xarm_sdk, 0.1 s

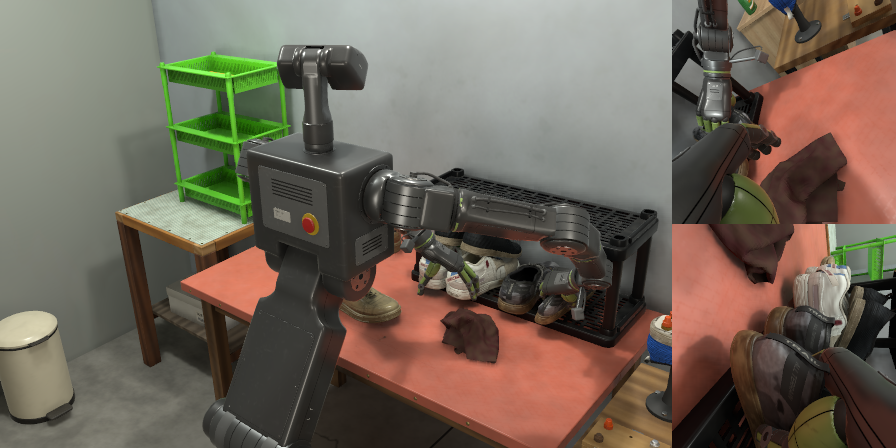R 557 -333 70, 62 9 -78, -14 99 0, 34, tips 24 26 124, 19 77 125, 4 73 127, -12 65 121, -28 68 109. L 288 -156 153, 1 0 -100, -48 88 0, 96, tips 15 18 120, 21 -111 121, 4 -112 122, -13 -112 119, -28 -110 98. Base. Camera -1003 -995 1024, 67 62 -40, 66 -75 -5
right.set_servo_cartesian([556.8, -333.4, 70.0, 179.7, 39.1, -172.1])
right.set_gripper_position(298)
right.move_thumb(23.6, 26.2, 123.9)
right.move_index(18.5, 77.0, 125.2)
right.move_middle(3.9, 72.8, 126.5)
right.move_ring(-12.1, 65.4, 121.2)
right.move_little(-27.7, 67.8, 109.3)
left.set_servo_cartesian([287.6, -155.8, 153.0, -179.9, 0.3, -151.2])
left.set_gripper_position(850)
left.move_thumb(14.9, 17.8, 119.6)
left.move_index(21.3, -111.3, 120.8)
left.move_middle(3.9, -112.0, 122.3)
left.move_ring(-12.7, -112.3, 118.8)
left.move_little(-27.8, -109.5, 98.5)
base.move(0.0, 0.0, 0.0)

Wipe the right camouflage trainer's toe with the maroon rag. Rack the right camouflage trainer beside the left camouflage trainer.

right.set_servo_cartesian([557.1, -333.3, 60.9, 180.3, 37.6, -171.8])
right.set_gripper_position(167)
right.move_thumb(19.3, 73.3, 98.9)
right.move_index(20.1, 49.9, 117.8)
right.move_middle(5.3, 52.6, 119.4)
right.move_ring(-11.6, 59.3, 119.3)
right.move_little(-27.5, 68.5, 109.2)
left.set_servo_cartesian([287.5, -155.8, 153.0, -179.9, 0.3, -151.2])
left.move_thumb(14.9, 18.1, 119.5)
left.move_index(21.2, -111.3, 120.8)
left.move_middle(3.9, -112.2, 121.9)
left.move_ring(-12.7, -112.5, 118.7)
left.move_little(-28.7, -110.1, 98.0)
